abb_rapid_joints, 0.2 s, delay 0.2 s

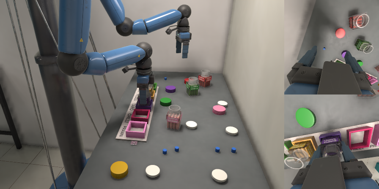R joints -33 -21 112 0 -91 53, 264 -96 60, 0 0 -100, -34 -94 0, 60. L joints -4 18 90 0 -108 4, 538 184 172, 0 0 -100, 0 -100 0, 94. Torso joints 804. Base. Camera 98 -992 541, 15 88 -45, 98 -18 -2
T_ROB_R: MoveAbsJ [-33.0,-21.4,112.0,0.0,-90.8,52.8], vmax, fine, tool0;
T_ROB_R: g_MoveTo 60.0;
T_ROB_L: MoveAbsJ [-4.0,17.7,90.0,0.0,-107.7,4.0], vmax, fine, tool0;
T_ROB_L: g_MoveTo 94.0;
Set_torso [804.4];
Set_base [0.0,0.0,0.0];

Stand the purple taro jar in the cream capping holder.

T_ROB_R: MoveAbsJ [-33.1,-21.4,111.4,0.0,-90.3,53.0], vmax, fine, tool0;
T_ROB_R: g_MoveTo 72.0;
Set_base [-0.1,-0.1,0.0];
